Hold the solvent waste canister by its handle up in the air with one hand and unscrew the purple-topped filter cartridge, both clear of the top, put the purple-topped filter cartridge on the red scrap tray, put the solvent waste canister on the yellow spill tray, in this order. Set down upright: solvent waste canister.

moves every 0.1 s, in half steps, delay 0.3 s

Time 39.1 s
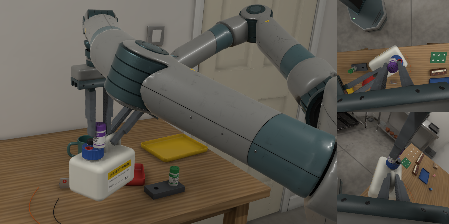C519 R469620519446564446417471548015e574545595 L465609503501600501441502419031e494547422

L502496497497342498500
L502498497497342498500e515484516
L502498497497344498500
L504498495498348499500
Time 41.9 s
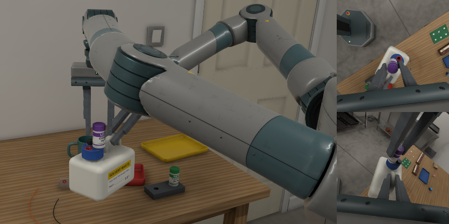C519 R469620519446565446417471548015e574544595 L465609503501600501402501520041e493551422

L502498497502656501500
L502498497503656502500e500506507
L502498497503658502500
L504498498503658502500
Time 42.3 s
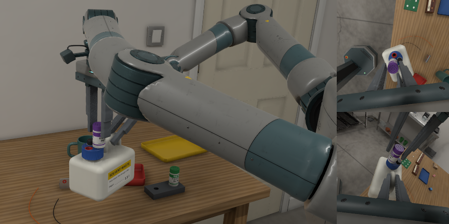C519 R469620519446565446417471548015e574544595 L465609503501600501450500587041e493553423

L502498497502652501500
L502498497502614501500
L502498497502568501460
hold
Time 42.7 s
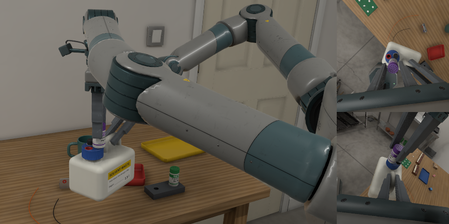C519 R469620519446565446417471548015e574544595 L465609503501600501523499597041e492554422

hold
hold
L502496497500494500500e506490509
R504496498497500500500 L502498497500456500500e508474509
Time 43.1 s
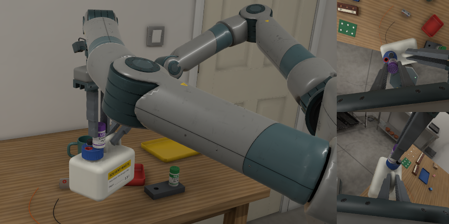C519 R469620519446565446417470548015e574544595 L465609503501600501559499581031e492555422

L502496497498410499500
L502496497498372499500e511474506
L502496497498352499500
R502496497 L501496496498346499500
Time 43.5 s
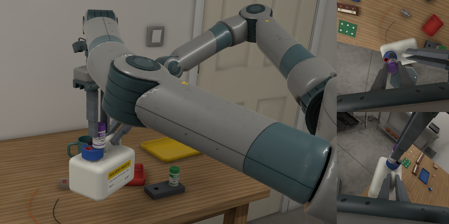C519 R469620519446564446417471548015e574545595 L465609503501600501544499590031e493552422

L501498496498344499500e507488508
L501498496498346499500
L502496497497350500500
L504496495497352500500
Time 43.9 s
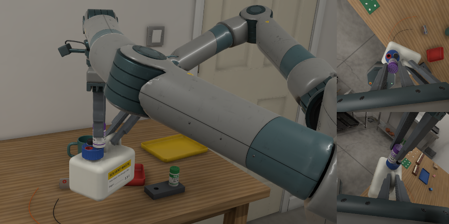C519 R469620519446564446417471548015e574545595 L465609503501600501475499597031e493550422

L504496495497350500500
L504498495498346499500
L501498496498344499500e509490512
L501498496498342499500
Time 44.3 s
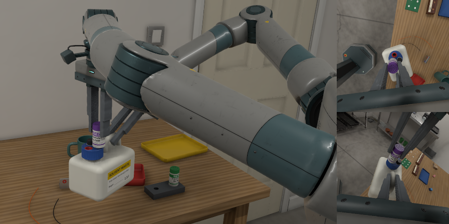C519 R469620518446564445417471548015e574545595 L465609503501600501412500548031e494548422

L501496496497342498500e514482515
L504496495497342498500
L504496495497342498500
L504498495498344499500e511482516
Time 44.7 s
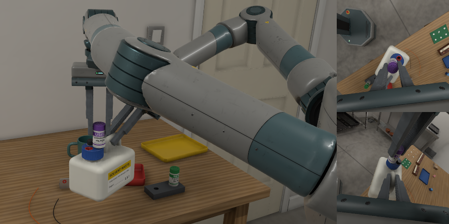C519 R469620518446564445417471548015e574546595 L465609503501600502406501466031e495545422

L504498495498344499500
L504498495498344499500
L504496495497342498500e515484516
L502496497497342498500
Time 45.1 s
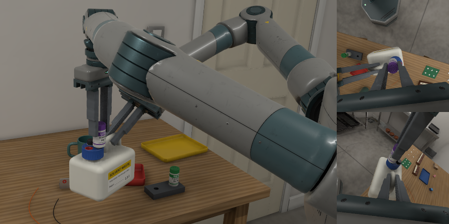C519 R469620518446564445417471548015e574546595 L465608503501600501464502407031e496542422

L502496497497340498500e518482519
L502498497498340499500
L504498495498372499500
L504498495500420500500
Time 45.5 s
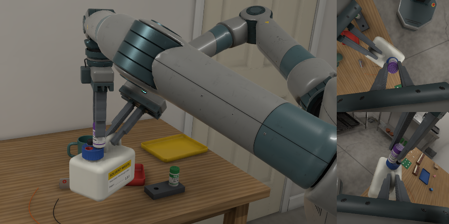C519 R469620518446564445417471548015e574545595 L465608503501600501547501412031e498538424

hold
L502496497500488500500
L502498497
hold
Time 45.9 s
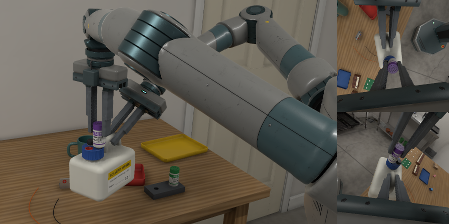C519 R469620519446564445417471548015e574545595 L465608503500600501591500458031e499536424

L502498497500514500510e503506510
L502498497500560500500
L502498497500606500500
L504498498502640501500e490526503
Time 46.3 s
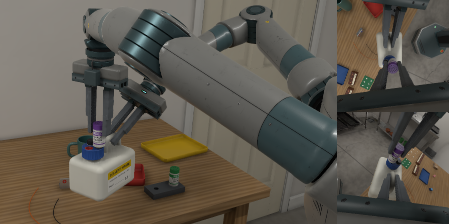C519 R469620519446564445417471548015e574545595 L465608503500600501592500461031e499536424

L502498497502652501500
L502498497502656501500
L504498495502658501500e489530502
L502496497502658501500
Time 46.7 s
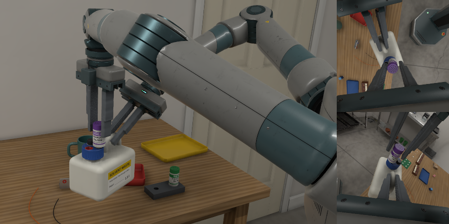C519 R469620519446564446417471548015e574545595 L465608503501600501559500419041e498539423

L502498497502658501500
L502498497500656503500e494526508
L502498497500656503500
L502498497500656503500e497520508
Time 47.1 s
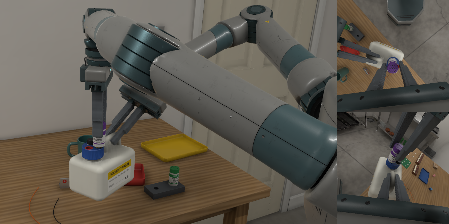C519 R469620519446564446417471548015e574545595 L465608503501600501467501406041e496543423

L504498498502658501500
L502498497502658501500e497520508
L502498497502658501500
L502498497502656501500
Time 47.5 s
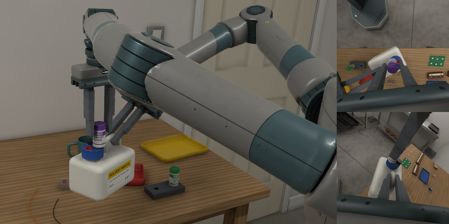C519 R469620519446564446417471548015e574545595 L465608503501600501407501463041e495546423

L502498497502656501500e500518507
L502498497502656501500
L502498497503658502500
L504498498503658502500e498516506
